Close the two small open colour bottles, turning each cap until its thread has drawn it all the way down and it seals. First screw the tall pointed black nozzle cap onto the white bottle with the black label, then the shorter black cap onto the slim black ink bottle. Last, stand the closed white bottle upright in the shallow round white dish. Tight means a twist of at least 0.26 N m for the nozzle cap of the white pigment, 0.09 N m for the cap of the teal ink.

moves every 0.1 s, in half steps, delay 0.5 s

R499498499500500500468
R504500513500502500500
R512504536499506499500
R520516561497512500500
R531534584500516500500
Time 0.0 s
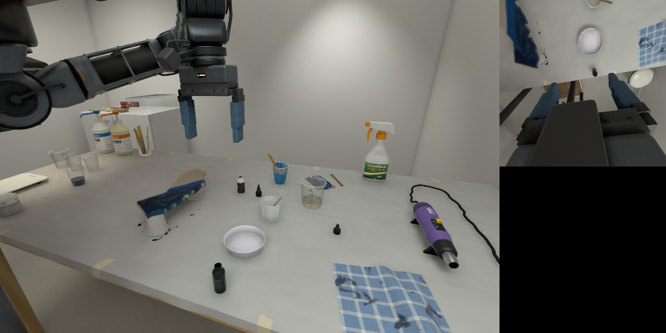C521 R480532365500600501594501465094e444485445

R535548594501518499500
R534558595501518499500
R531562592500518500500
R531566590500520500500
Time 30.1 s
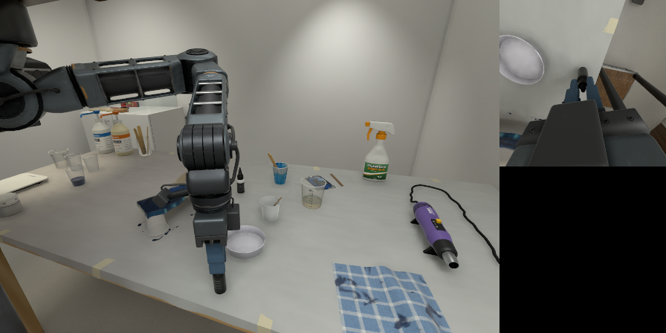C521 R482587337500600500497500400017e465500421

R497526503500568500500
R496524504503566500500
R497518503503562500500
R497506500501540501500
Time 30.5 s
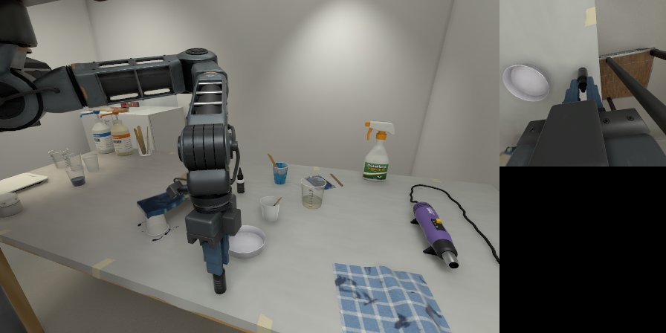C521 R482587337501600500454500411017e465499420

R499494499
R500490497
R500490497500500500510
R499494499500500500509
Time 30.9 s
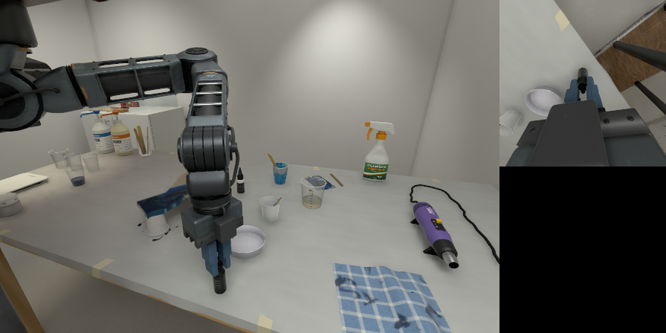C521 R481588337500600500417500444017e465499420

hold
hold
hold
hold
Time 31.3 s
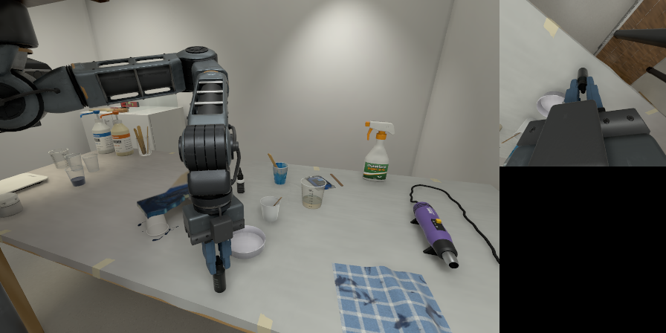C521 R482587337500600500411500453017e465498420

hold
hold
R499470499501490499536
R498442507501478499500
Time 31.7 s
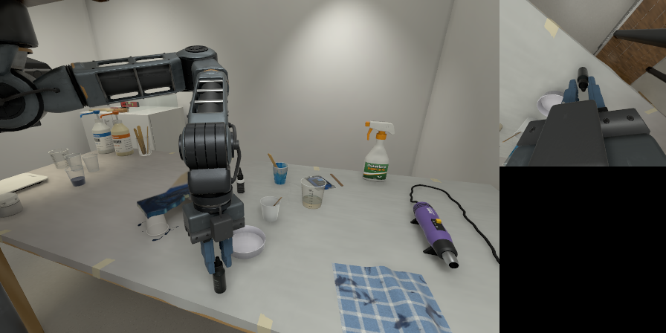C521 R482587337499600500411499453026e465498420

R501428544500466500500
R506428584500456500500
R507442608500452500500e428450587
R508460618500450500500e421462588
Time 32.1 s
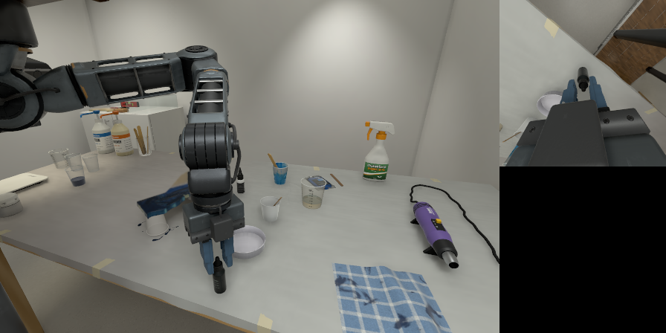C521 R482586337499600500412500452026e465496420

R508474623500452500500e417476584
R508484623500452500500e417484575
R508490626500452500500e417488567
R509494627501452501500e420490558
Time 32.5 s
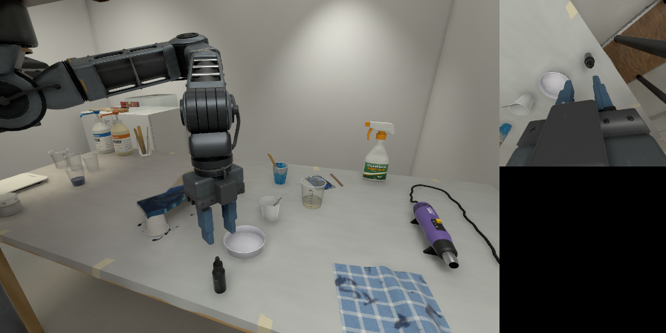C521 R483571350500600500429500430047e454485434

R509498627501450501500
R509502625500452500500
R509504625500452500500
R508508623500452500500
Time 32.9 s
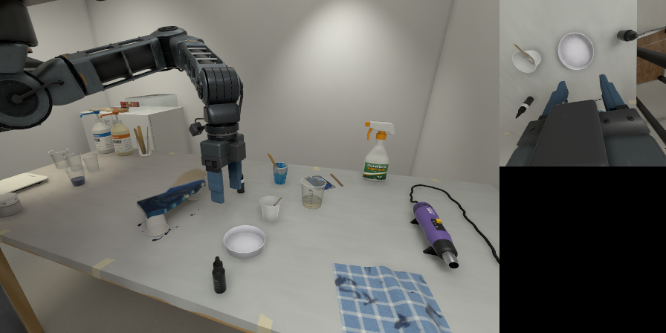C521 R485566378501600500460500408062e435481451

R509512625501452499500
R510514622503454500500e457506519
R506516592501464501500
R503514555500476500500
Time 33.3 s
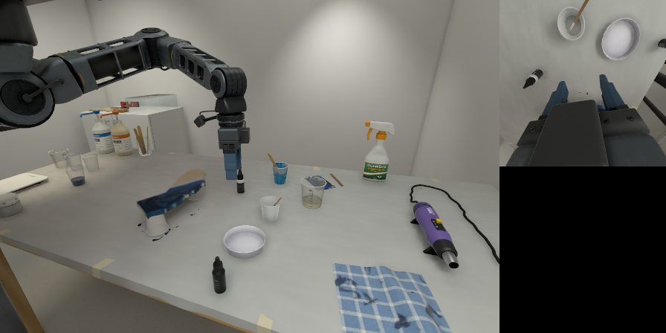C521 R487567407500600499497499400062e419481462

R501508527501488499500
hold
hold
R500496497
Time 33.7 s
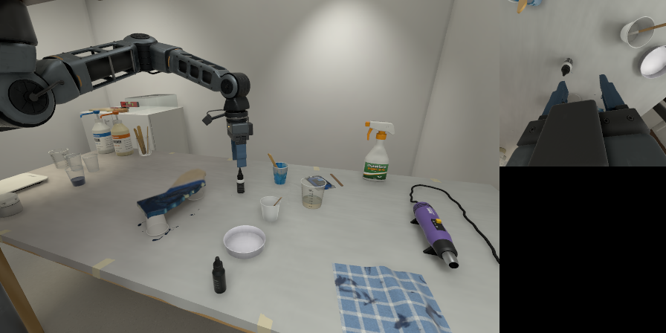C521 R489570433500600500532500405062e409484466

hold
hold
hold
R500496497
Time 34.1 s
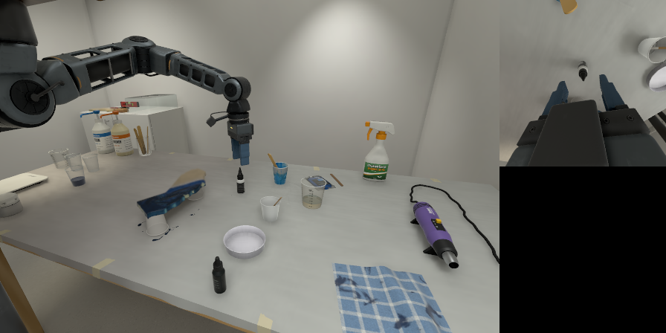C521 R489572439500600500540500408062e408485467

hold
R500498497
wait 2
R496518499500500500481
R492540497
R493552496
R494558497
R496558499
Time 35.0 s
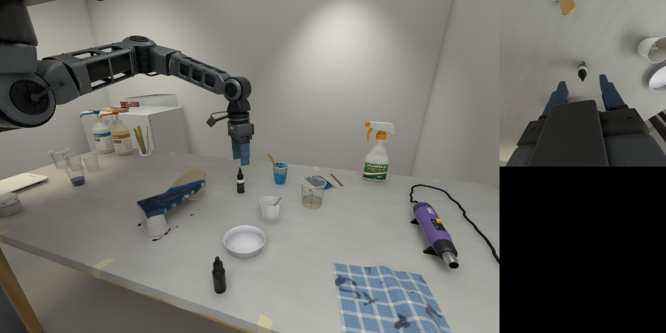C521 R489572438500600500539500408062e409485467

R499552499500500500500
R499540499
R499526499500500500460
R499512499500500500460
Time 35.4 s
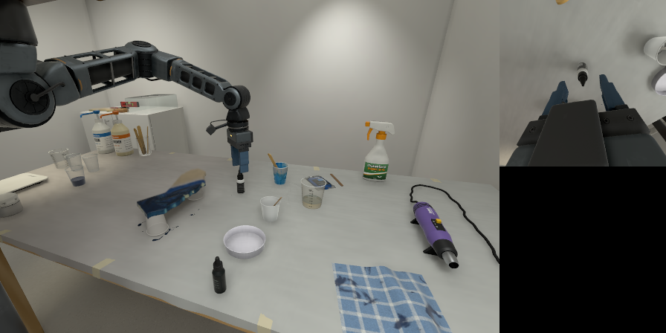C521 R488582438500600500539500408054e410491468

R499502499500500500465
hold
hold
hold
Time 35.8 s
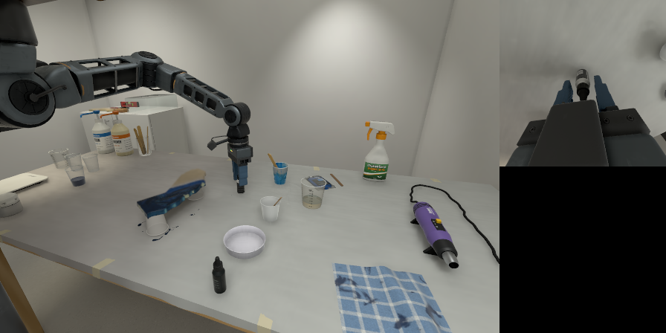C521 R488593438500600500539500408039e412497468

hold
hold
hold
R499498501
